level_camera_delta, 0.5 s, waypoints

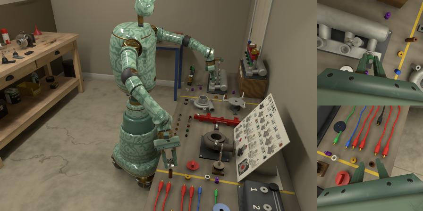R 58 779 806, 18 79 -59, -95 0 -30, 34. L 424 757 1709, 26 96 -5, -17 0 -98, 20. Base. Camera 851, 0 50 86, 100 0 0

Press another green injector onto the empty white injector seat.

R503501499500500500500 L501499500500500501480 B500500500
